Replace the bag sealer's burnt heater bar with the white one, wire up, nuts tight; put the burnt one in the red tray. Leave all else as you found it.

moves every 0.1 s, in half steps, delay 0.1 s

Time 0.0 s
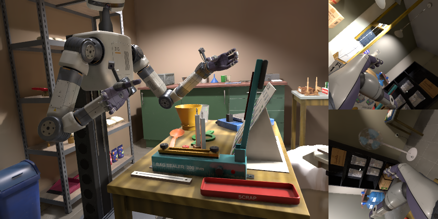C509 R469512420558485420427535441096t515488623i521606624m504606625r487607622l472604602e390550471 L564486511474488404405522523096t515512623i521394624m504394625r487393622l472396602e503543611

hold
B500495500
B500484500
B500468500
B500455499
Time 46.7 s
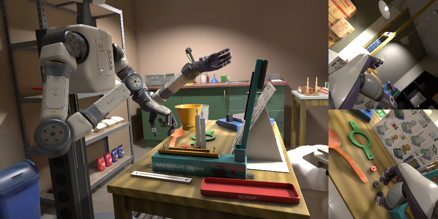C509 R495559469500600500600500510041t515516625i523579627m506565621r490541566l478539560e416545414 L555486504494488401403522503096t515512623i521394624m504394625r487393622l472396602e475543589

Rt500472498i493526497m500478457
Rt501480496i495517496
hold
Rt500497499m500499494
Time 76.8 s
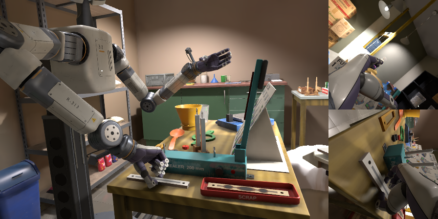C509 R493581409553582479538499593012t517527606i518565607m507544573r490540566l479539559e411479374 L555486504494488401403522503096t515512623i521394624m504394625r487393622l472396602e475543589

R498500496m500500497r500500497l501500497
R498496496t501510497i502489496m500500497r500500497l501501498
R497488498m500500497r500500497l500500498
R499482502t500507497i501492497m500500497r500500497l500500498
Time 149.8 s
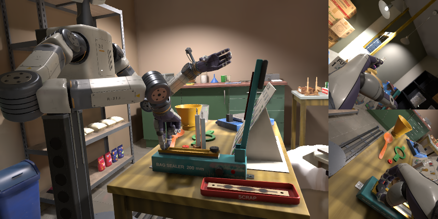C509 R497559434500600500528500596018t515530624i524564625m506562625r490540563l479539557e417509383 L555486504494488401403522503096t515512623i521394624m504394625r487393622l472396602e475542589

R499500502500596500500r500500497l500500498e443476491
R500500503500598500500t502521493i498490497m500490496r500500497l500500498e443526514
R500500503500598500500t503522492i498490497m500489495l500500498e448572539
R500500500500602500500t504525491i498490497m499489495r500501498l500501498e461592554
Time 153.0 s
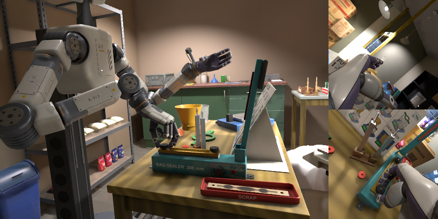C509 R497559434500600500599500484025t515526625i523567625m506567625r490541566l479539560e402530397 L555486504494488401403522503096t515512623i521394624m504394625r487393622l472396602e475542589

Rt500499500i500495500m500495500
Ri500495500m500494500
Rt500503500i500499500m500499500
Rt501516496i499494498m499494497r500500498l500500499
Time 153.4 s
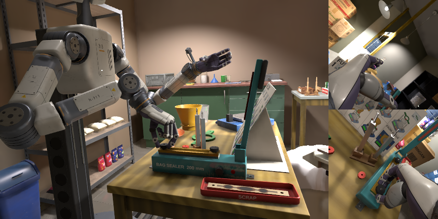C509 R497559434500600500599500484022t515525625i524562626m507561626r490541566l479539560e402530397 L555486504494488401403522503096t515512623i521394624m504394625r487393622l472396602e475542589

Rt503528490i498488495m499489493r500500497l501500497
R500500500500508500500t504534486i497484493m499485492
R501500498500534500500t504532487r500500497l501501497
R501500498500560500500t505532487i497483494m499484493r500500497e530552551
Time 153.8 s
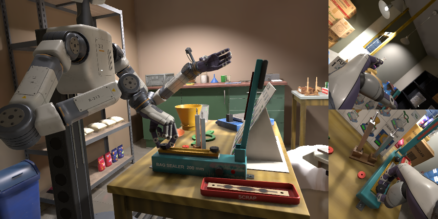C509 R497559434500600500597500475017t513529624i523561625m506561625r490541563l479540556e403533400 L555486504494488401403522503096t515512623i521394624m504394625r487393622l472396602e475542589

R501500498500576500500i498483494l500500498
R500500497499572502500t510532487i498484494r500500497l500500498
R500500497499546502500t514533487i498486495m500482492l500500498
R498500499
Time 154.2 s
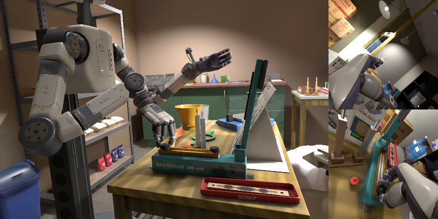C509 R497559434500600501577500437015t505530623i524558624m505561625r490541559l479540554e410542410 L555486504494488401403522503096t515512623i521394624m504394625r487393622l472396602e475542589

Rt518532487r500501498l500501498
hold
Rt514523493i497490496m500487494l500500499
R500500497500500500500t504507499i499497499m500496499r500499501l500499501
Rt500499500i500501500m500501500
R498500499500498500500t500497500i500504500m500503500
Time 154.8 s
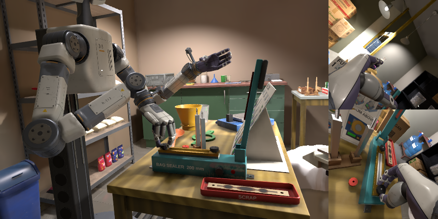C509 R497559434500600500576500435015t505530623i525559625m505562626r491541557l478540552e411543412 L555486504494488401403522503096t515512623i521394624m504394625r487393622l472396602e475542589

R498498499t501496500i500506500m500505500r500500501
R498494499500500500500t506484500i500519500m500518499r500500503l501499502
R500486500500504500500t508474500i500530499m500526499r500500504l501498503
R502472501t507476501i498528500m501525500r500499503l500500505
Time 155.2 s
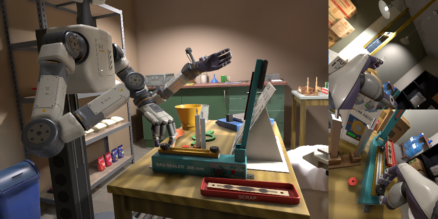C509 R497559433500600500576500435031t507523624i526568625m505570626r491540559l479540554e411543412 L555486504494488401403522503096t515512623i521394624m504394625r487393622l472396602e475542589

R500460500500500500500i498515500m501514500r500500502
R498456496501496498500t502495500r500500502l500501503
R497456490501490496500
R496458482501482491500t501500500r499500502e482476467
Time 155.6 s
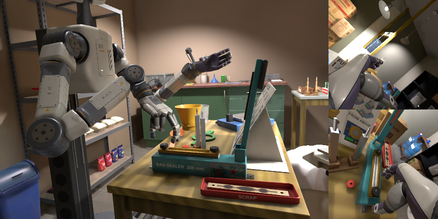C509 R497551433501600500576500435080t514499624i524594625m506594626r491540563l478539559e415543411 L555486504494488401403522503096t515512623i521394624m504394625r487393622l472396602e475542589

R494460474503476485500e454466457
R491466469504472484500r500500502
R489468467504468481500
R490470466505466479500
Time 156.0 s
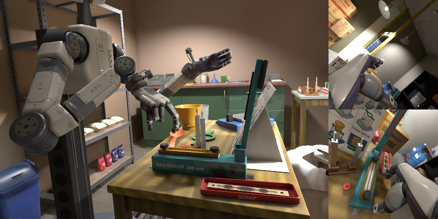C509 R496543429509600503585494448080t515499624i524594625m506594626r490540565l479539559e407537403 L555486504494488401403522503096t515512623i521394624m504394625r487393622l472396602e475542589

R490470466504466478500
R491470464502468480500
R492472467501470478500
R494476471501476481500
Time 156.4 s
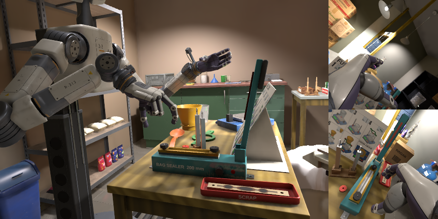C509 R495536421524597510594480472080t515499624i524594625m506594626r490540566l479539559e385526398 L555486504494488401403522503096t515512623i521394624m504394625r487393622l472396602e475542589

R494482478502482484500
R497490488
R500498497500498497500
hold
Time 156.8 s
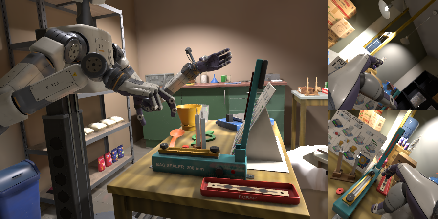C509 R494533417531594514594472482080t515499624i524594625m506594626r490540566l479539559e380524399 L555486504494488401403522503096t515512623i521394624m504394625r487393622l472396602e475542589

hold
R500500500
hold
hold
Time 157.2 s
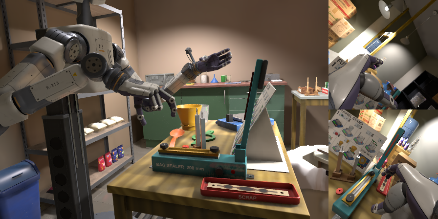C509 R494533417531594514594471482080t515499624i524594625m506594626r490540566l479539559e380524399 L555486504494488401403522503096t515512623i521394624m504394625r487393622l472396602e475542589

hold
hold
hold
hold
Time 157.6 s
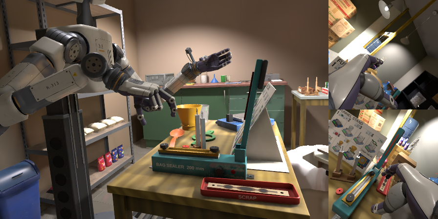C509 R494533417531594514594471482080t515499624i524594625m506594626r490540566l479539559e380524399 L555486504494488401403522503096t515512623i521394624m504394625r487393622l472396602e475542589

hold
hold
hold
hold
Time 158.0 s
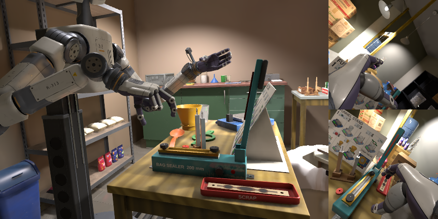C509 R494533417531594514594471482080t515499624i524594625m506594626r490540566l479539559e380524399 L555486504494488401403522503096t515512623i521394624m504394625r487393622l472396602e475542589

done
